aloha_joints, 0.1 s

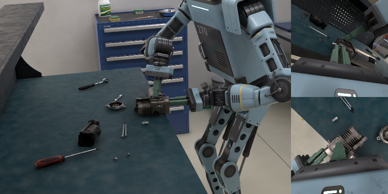R joints 67 1 -72 100 -147 90 36, 411 125 91, 31 30 -90, 72 -70 2, 0. L joints 7 45 -55 122 -87 -50 -58, 352 162 61, 97 -23 0, -22 -94 27, 9. Torso joints 468. Base. Camera 959 1721 697, -28 -90 -34, -95 32 -5
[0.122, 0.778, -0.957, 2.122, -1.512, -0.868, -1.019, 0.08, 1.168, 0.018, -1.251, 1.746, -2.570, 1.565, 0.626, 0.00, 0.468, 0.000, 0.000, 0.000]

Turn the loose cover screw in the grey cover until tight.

[0.139, 0.790, -0.975, 2.131, -1.488, -0.882, -1.528, 0.00, 1.161, 0.016, -1.260, 1.724, -2.572, 1.552, 0.621, 0.00, 0.467, 0.000, 0.000, 0.000]
